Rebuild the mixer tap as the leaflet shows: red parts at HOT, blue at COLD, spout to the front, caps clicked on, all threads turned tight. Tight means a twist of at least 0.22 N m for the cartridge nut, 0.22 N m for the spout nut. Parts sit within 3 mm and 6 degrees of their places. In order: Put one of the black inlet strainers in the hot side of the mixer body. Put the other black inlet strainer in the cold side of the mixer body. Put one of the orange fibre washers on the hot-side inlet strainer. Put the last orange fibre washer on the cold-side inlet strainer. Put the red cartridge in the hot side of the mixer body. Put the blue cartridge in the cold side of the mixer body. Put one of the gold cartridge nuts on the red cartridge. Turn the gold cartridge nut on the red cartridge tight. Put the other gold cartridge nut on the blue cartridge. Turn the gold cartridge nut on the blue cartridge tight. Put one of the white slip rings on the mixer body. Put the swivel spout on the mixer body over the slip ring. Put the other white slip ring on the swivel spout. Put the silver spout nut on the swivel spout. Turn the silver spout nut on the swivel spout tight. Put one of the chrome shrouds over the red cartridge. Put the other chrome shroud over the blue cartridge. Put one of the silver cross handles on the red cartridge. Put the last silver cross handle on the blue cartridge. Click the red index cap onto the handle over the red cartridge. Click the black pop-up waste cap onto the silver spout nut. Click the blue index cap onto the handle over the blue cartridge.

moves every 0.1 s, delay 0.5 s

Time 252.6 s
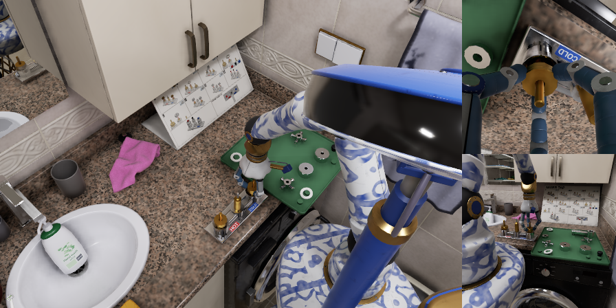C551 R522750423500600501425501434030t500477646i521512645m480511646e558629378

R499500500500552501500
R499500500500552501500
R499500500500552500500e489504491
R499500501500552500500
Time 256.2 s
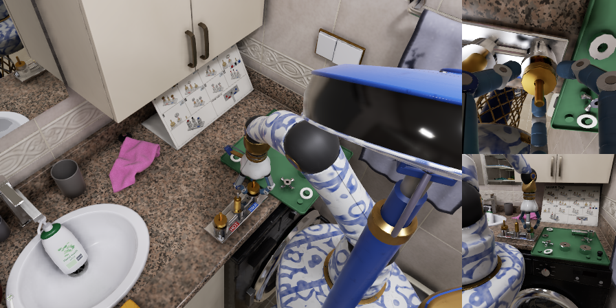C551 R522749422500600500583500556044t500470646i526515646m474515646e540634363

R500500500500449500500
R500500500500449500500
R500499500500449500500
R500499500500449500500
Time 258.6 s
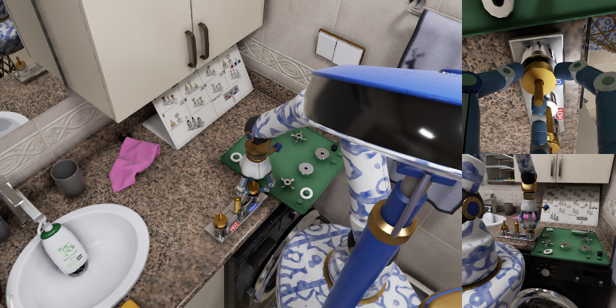C551 R522749422500600500520500402037t500474647i523513646m477513646e561629381

R501500500500552500500i461478468m537477469
R500500500500551500500t500534479
R500500499500551500500i462478469
R500499499500552500500t500533480e490500492
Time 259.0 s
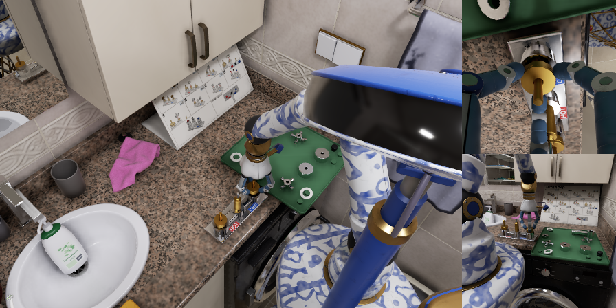C551 R522749422500600500507500400034t500474647i522512646m480512646e561629380

R500499499500552500500
R500500499500552500500
R500500499499551500500
R500500499499551500500
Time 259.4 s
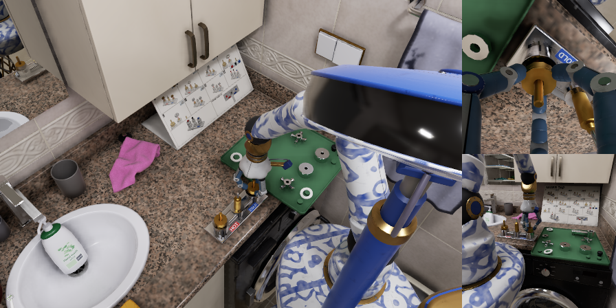C551 R522750422499600501437500422030t500477646i520512645m480512645e558629378

R500500499500552500500
R500500499500552499500
R500500500500552500500e489503491
R500500500500552500500
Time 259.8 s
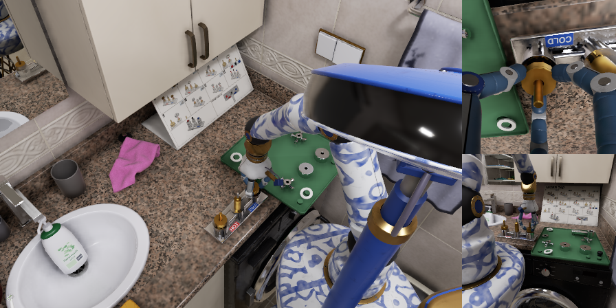C551 R522750422499600501401499489030t500477646i520512645m480512645e555629375

R500500499500551500500
R500500500500552500500
R500500500500552500500
R500500500500552500500
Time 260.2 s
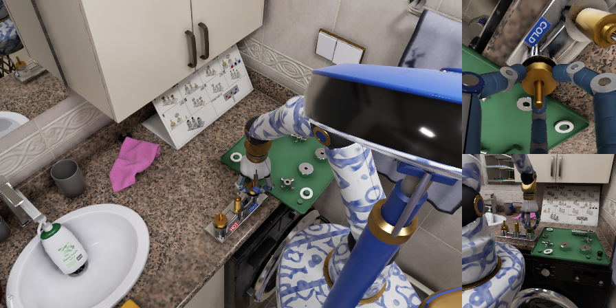C551 R522750422500600500421500561030t500477646i520512645m480512645e551630373

R500500500500551500500e487505489
R500500500500552500500
R500500500500552500500
R500500500500551500500
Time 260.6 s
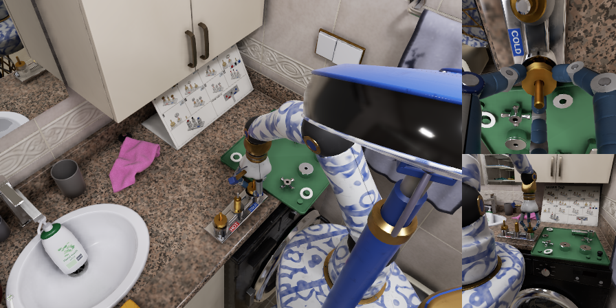C551 R522750422500600500486500599030t500477646i520512645m480512645e547631369

R500500500501551500500
R500500500501552500500
R501500500500552500500e482511487
R501500500500552500500
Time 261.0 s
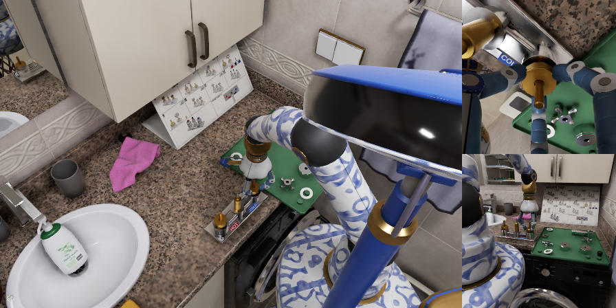C551 R522750422500600500560501580030t500477646i520512645m480512645e542633365

R500500500500551500500
R501500500500552500500
R501500500500548500500t500526486i470481479m530481479
R501500500500530500500t500509496i489493495m512493495
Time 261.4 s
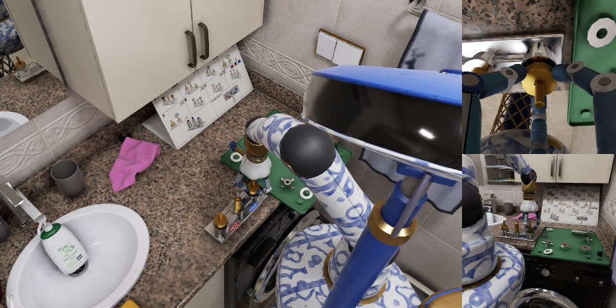C551 R522750422499600500599501516030t500477646i520512645m480512645e537636361

R501499500t500499500i500500501m500500501
Rt500499500i501501500m499501500
R500500501500496499500t500499500i501501500m499501500
R500500501500479499500t500499499i501501499m499501499
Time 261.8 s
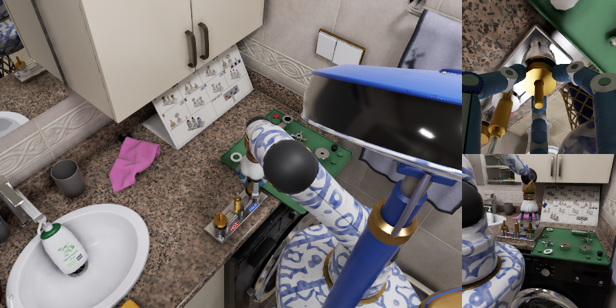C551 R522750422499600500582501443030t500477646i520512645m480512645e529641355

R500500500500460500500t500497499i503502499m498501499
R500500500500450501500m498501499e516487510
R500499500500448500500t500499500i502501500
R500499500500449500500t500499501i502501501m498501501
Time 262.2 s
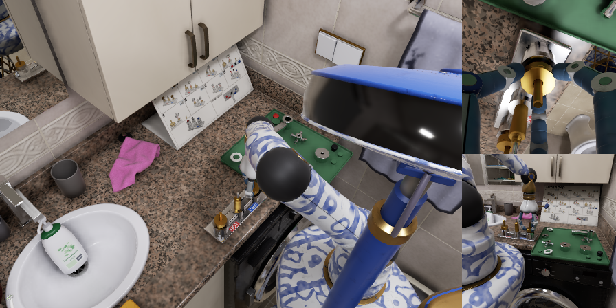C551 R522750422499600500564501423035t500474646i522513646m478513646e527643354

R500500500500448500500t500499501m498501501
R501500500500449500500
R500499500500449500500t500499500i501500500
R500499500500448500500
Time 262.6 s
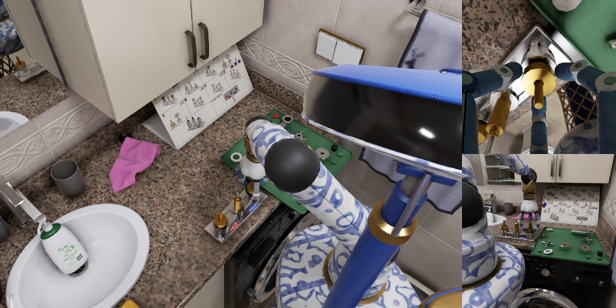C551 R522750422499600500593501463040t500471645i524515645m476514645e531639357

R500500500500449500500i501500500m499501500e511495509
R500500499499449500500
R500499499499449500500
R500499500500449500500
